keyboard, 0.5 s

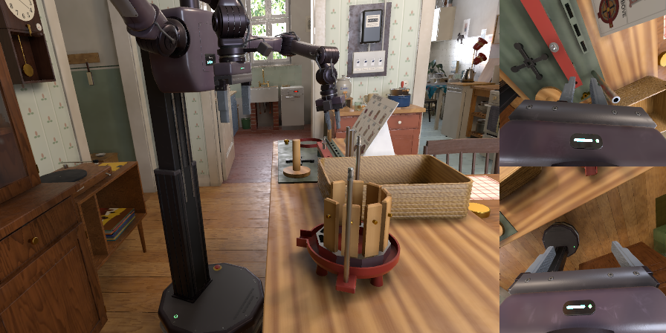R -40 110 770, 0 100 0, -41 0 -91, 110. L 337 261 1278, 16 99 -1, 82 -14 -56, 28. Base. Camera 447, -2 31 95, 100 6 0

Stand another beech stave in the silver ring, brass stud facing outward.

R> w1 L> d28 f4 w140 k1 q19 j6
